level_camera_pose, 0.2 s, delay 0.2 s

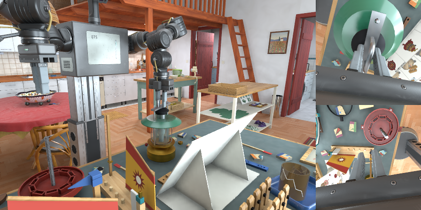R -325 89 548, 0 100 0, -83 0 56, 15. L 15 222 905, 0 100 -1, 84 0 -55, 21. Base. Camera 490, 0 24 97, 100 0 0
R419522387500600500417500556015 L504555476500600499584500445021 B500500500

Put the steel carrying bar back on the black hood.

L504556476500600500584500445038
